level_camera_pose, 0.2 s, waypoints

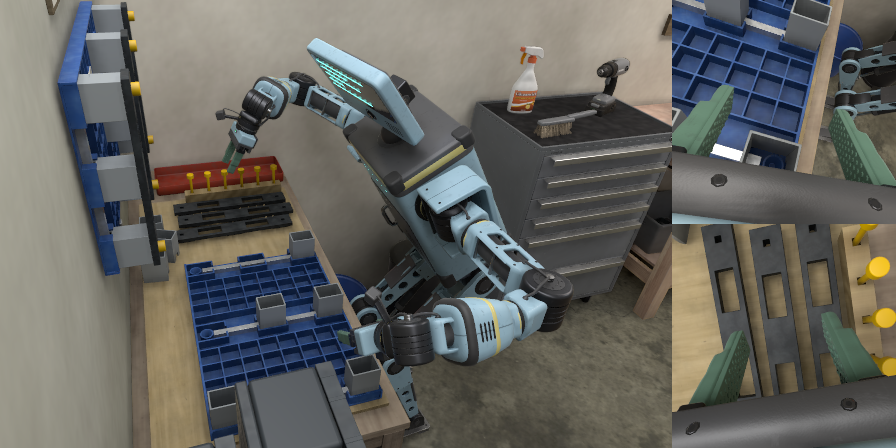R -291 776 1457, -43 89 -17, -37 0 93, 61. L 94 788 782, -33 61 71, 91 1 42, 80. Base. Camera 974, 3 56 83, 100 -5 0
R427694614457589483463500593061 L523697445467561571591501542080 B500500500

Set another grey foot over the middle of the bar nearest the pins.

R411701598449584482467500594061 L517681449453569555576500564080
